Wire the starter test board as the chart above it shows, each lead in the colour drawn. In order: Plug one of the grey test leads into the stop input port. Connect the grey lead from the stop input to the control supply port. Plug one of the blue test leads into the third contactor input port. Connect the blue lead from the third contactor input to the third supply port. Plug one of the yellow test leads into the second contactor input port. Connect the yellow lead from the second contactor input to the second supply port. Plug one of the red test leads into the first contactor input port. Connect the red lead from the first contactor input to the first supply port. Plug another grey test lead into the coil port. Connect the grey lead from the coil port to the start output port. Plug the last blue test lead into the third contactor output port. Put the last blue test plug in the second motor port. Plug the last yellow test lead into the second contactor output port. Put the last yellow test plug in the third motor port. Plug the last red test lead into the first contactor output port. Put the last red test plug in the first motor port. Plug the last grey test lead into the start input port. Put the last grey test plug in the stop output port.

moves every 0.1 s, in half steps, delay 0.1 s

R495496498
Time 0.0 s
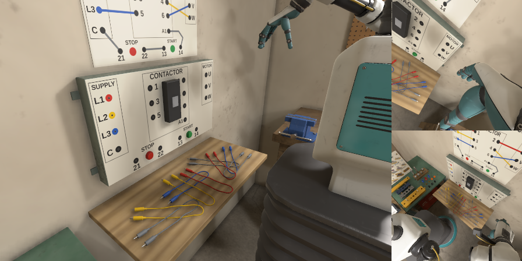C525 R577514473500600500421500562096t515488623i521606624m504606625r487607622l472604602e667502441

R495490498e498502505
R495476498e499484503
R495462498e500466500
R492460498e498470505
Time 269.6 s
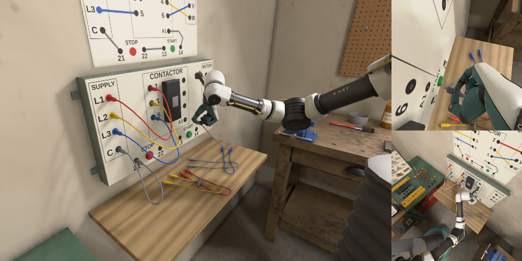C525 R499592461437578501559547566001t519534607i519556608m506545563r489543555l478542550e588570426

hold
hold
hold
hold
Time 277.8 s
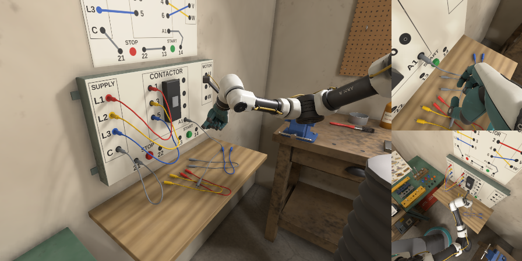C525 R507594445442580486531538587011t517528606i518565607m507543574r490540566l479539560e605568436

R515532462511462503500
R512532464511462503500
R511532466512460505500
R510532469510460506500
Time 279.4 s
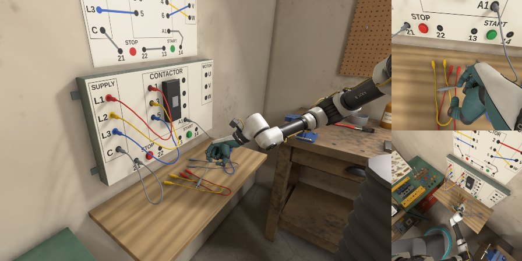C525 R515621423464584460431505573011t517528606i518565607m507543574r490540566l479539560e629571438

R503526477506462503500
R492524486505466502500
R472524504504478500500
R452524520503488501500
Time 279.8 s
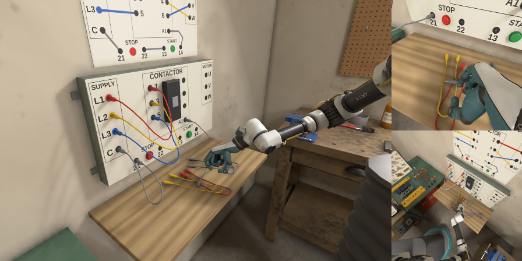C525 R515627419473586457415500553011t517528606i518565607m507543574r490540566l479539560e629573436

R440524527
R448518525
R472508511
hold
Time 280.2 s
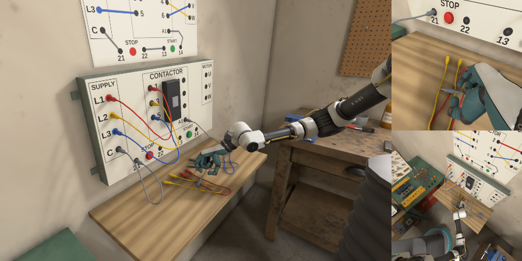C525 R505632424476586456412500548011t517528606i518565607m507543574r490540566l479539560e619580429

hold
hold
hold
hold
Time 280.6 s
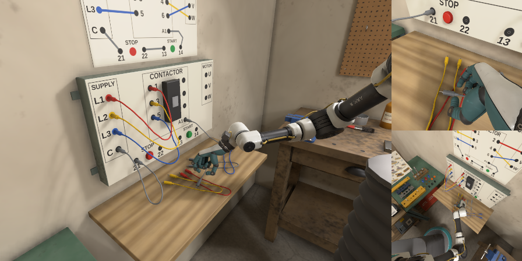C525 R504632425476586456412500548011t517528606i518565607m507543574r490540566l479539560e618580429

R500498500
R500498500
R500498500
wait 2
R490516490512496493500
R481536483523492487500
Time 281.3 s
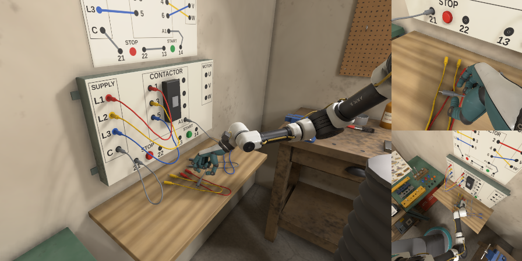C525 R504633425476586456412500548011t517528606i518565607m507543574r490540566l479539560e618580429

R480540481521492488500
R487532489516496491500
R496524498
R503518501
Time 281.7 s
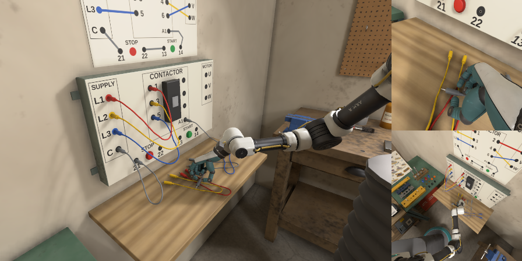C525 R501640423484593467410500544011t517528606i518565607m507543574r490540566l479539560e612587419

R504510502
Ri499501501
hold
Rt501505500i500496501
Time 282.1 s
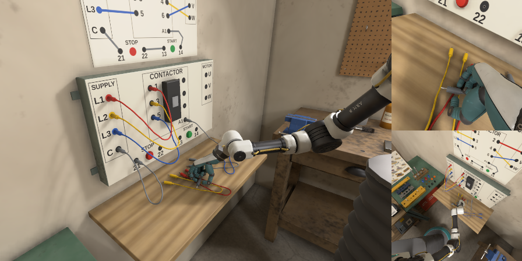C525 R501642423484593468410500544011t517528606i518565607m507543574r490540566l479539560e611588417

Rt500505500
Ri500496501
Rt500502500i500501500
Rt500502500
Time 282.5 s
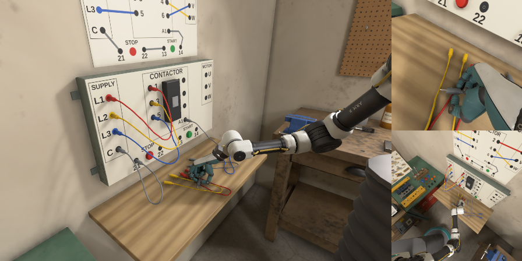C525 R501642423484593468410499544006t517532606i518563608m507543574r490540566l479539560e611588417

Rt500502500
Rt500502500
Rt500502500
Rt500502500
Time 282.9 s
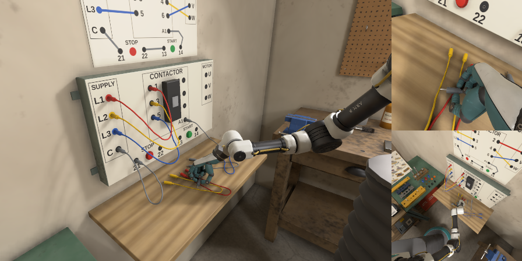C525 R501642423484593468410500544004t517535607i518564607m507543574r490540566l479539560e611588417

Rt500502500
hold
Rt500499500
Rt500502497i500495498m500500499r500500499l500500499
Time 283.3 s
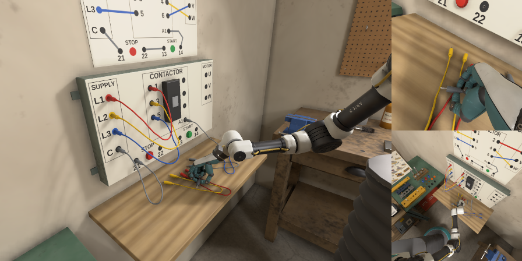C525 R501642423484593468410500544002t518537607i518564607m507543574r490540566l479539560e611588417

Rt501508494i501490496m500500497r500500497l501500497
Rt502512492i503486493
Rt502512494i502488495m500500497r500500497l501501497
Rm500500497r500500497l501500497
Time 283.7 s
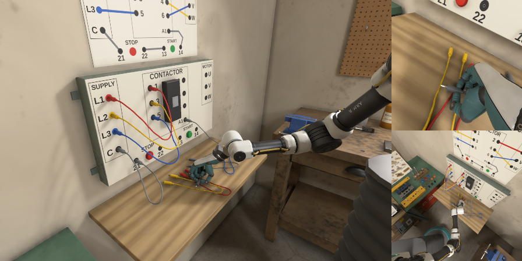C525 R501643424484593468410500544000t518538605i518561606m507543572r490540564l479539558e611588417

Rm500500497r500500497l500500498
Rt501512493i502488494m500500497r500500497l500500498
Rm500500497r500501497l500500498
hold
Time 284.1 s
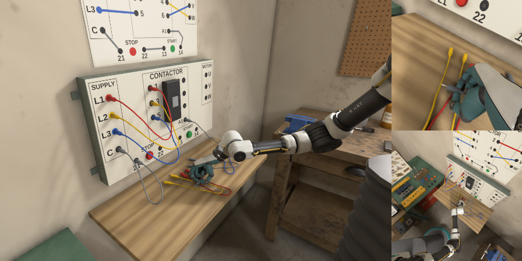C525 R501643423484593468410500544000t518538605i518560606m507543568r490540560l479539554e611588417

Rt501512493m500500497r500501498l500501498
hold
R503494501
R506482506m500501498r499501499l500501499
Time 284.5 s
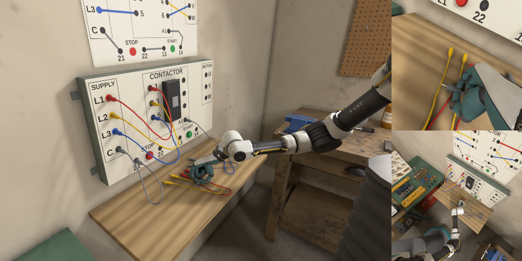C525 R501643423484593468410500544000t518539605i518560606m507543564r490541557l479540552e611588417

R511464515
R512444521
R517434518500506500500t501513492m500501500r500502499l500501500
R523432503497516499500
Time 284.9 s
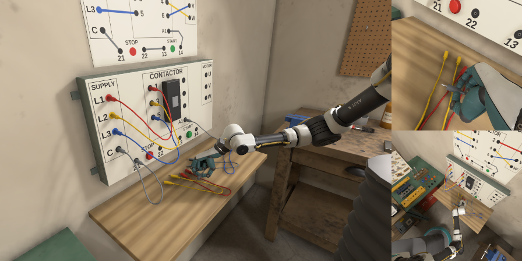C525 R503637426484593468410500544000t518538605i518560606m507544563r490542557l478541551e613584423

R529434490496528500500
R532436484494536501500
R533438481494538501500
R534438479491538500500
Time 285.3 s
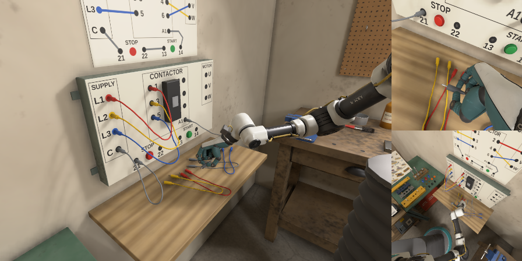C525 R509623426477592469421501562000t518539605i518560607m507545563r490543556l478542551e620578431

R534438479491538500500
R534438479493540499500
R534438479493540499500
R534440479493540499500
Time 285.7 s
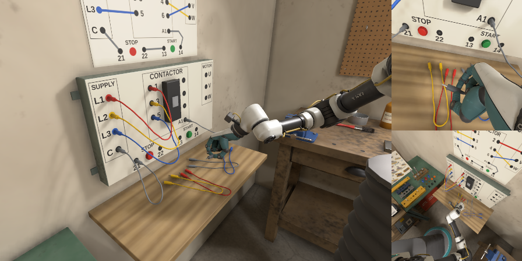C525 R515611422468591472441505580000t518539605i518560607m507545563r490543556l478542551e624573436

R527450491493538499500
R518466511493540499500
R505486534493540499500
R497502552493540499500
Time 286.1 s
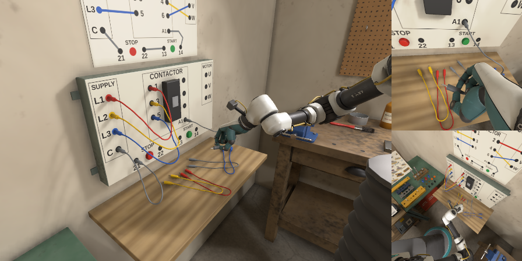C525 R520602423461589477465509593000t518539605i518560607m507545563r490543556l478542551e623570439

R493510561493538499500
R493512564493538499500
R494510563495540498500
R494510563495540498500
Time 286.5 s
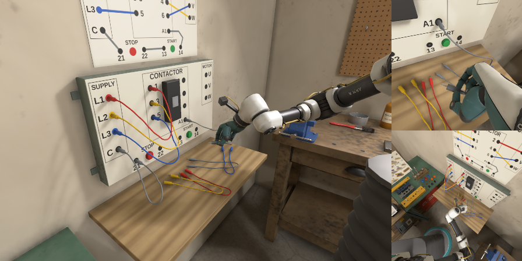C525 R519604436455588483491514599000t518539605i518560607m507545563r490543556l478542551e621567441

R493510561493540499500
R494510563494538501500
R494510563494540501500
R494510563496540500500
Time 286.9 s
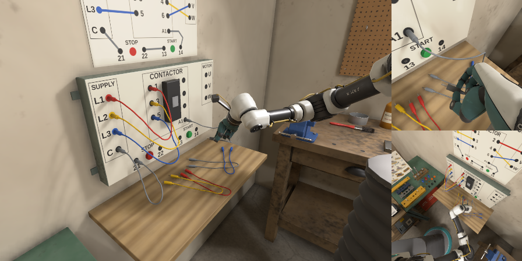C525 R518607449452587492518519597000t518539605i518560607m507545563r490543556l478542551e617568439

R492510562496540500500
R492510562496538500500
R493510561494538501500
R493510561494538501500
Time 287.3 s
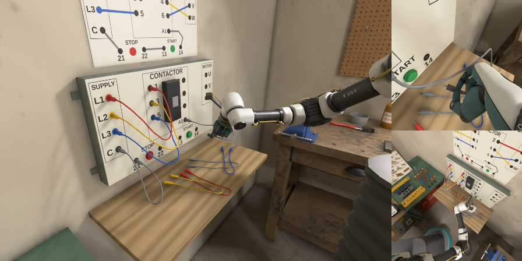C525 R516610463451587501543523587000t518539605i518560607m507545563r490543556l478542551e610571435

R486506556496530500500
R470500549497518499500
R469498534500508500500
R480496514
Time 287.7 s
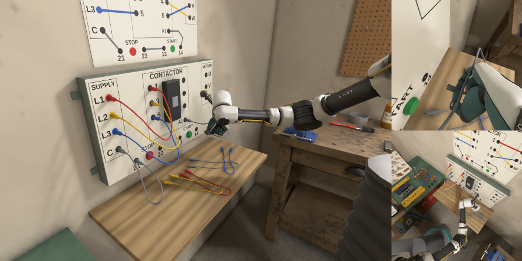C525 R512611474452587506558526577000t518539605i518560607m507545563r490543556l478542551e600573430

hold
hold
R503496498
hold
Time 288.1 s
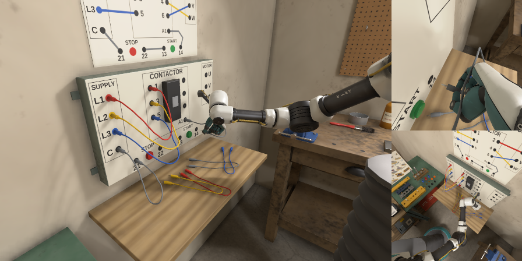C525 R510611475452587507558526577000t518539605i518560607m507545563r490543556l478542551e596573428

hold
R490498506
R478498515500502500500
R474498519
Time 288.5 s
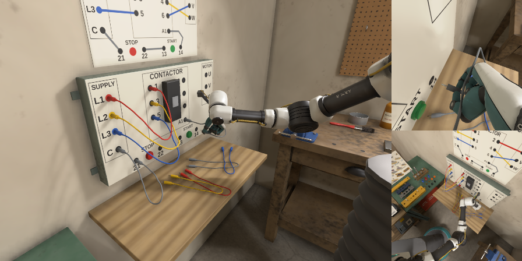C525 R509612476451587507558526577000t518539605i518560607m507545563r490543556l478542551e595573427

R478498515
R486498508
R491496505
hold
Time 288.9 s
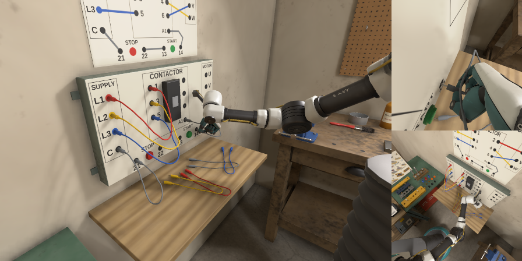C525 R504612479452587507559526577000t518539605i518560607m507545563r490543556l478542551e588572424

hold
hold
Ri503487493
hold
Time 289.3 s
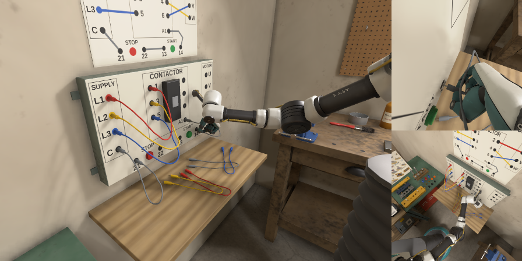C525 R504612480452587508559526576000t518539605i518560607m507545563r490543556l478542551e587571423

hold
hold
hold
hold
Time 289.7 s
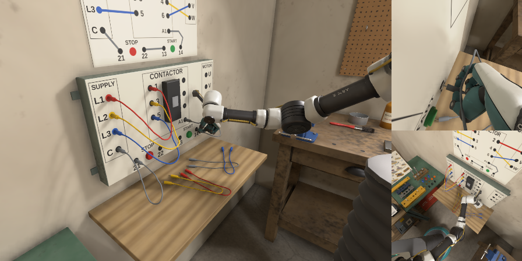C525 R504612480452587508559526576000t519539605i522561608m507545563r490543556l478542551e587572423

hold
hold
hold
hold
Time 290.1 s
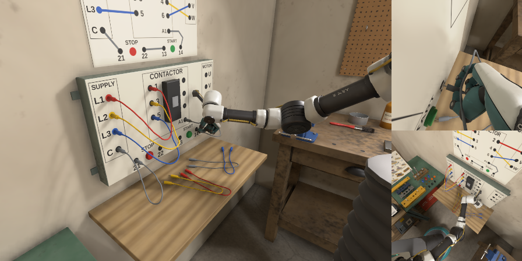C525 R504612480452587508559526576000t519539605i522561608m507545563r490543556l478542551e587572423

hold
hold
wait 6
R499490498
R497486499
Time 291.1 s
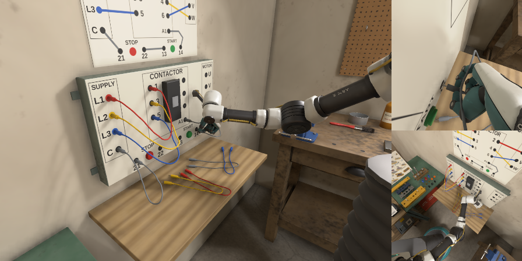C525 R504612480452587508559526576000t519539605i522561608m507545563r490543556l478542551e587572423

R494486501
R490490503
R489494504
R487494505
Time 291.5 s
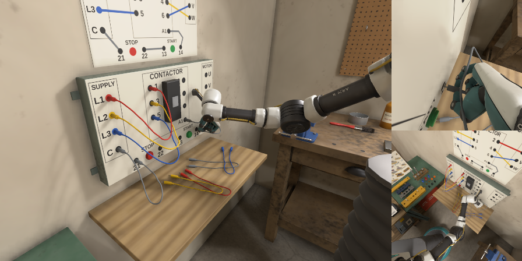C525 R504611481452587508559526576000t517539605i522561608m507545563r490543556l478542551e586571423

hold
hold
hold
hold
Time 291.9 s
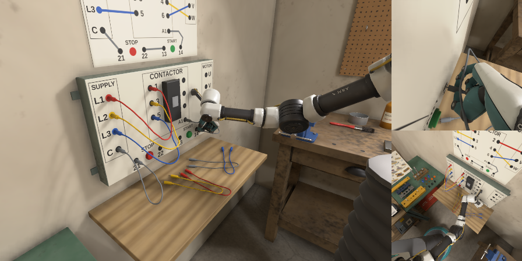C525 R503611481452587508559526576000t516539604i522561608m507545563r490543556l478542551e584570422

hold
hold
R496494498i499485492
R498494497t503508496i498488494m500499502r500499502l501499501
R498492497t502499500i496495497m500498507r500499504l501497503
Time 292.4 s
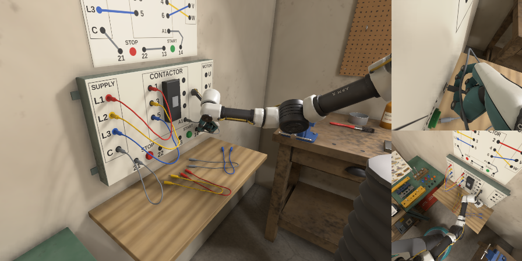C525 R503611481452587508560526576000t517539605i525561609m507545563r490543556l478542551e584570422

R502494495501500502500t501493502i495500499m500500508r500497507l500498505
R512500489501508502500t501493502i498501500m500501507r500498507l500499504
R522506485501514502500t501494501i499502500m500500505r500499505
R518504487t500497500i499501500l501500502
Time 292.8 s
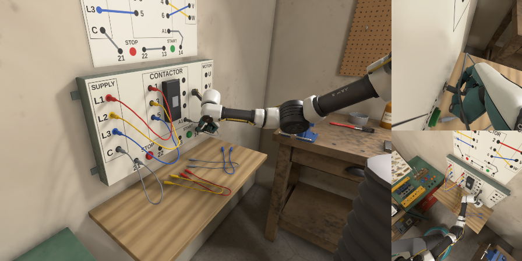C525 R504612480451587510561526574005t517533606i518561608m507545572r490540564l478540556e585571423

Rr500500502
R503496498l500500502
Rt500504500i501495500l500499502
hold
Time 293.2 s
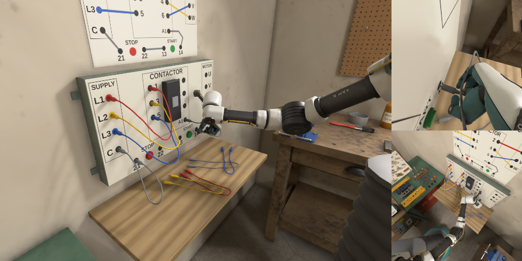C525 R505612479451587511564526573007t518531606i518562608m507544574r490540566l478539558e587572423

Rt500504500i501495500
Rt500503500i500495500
Rt500498500i500499500
Rt500502498i500496498m500500499r500500499l501501499
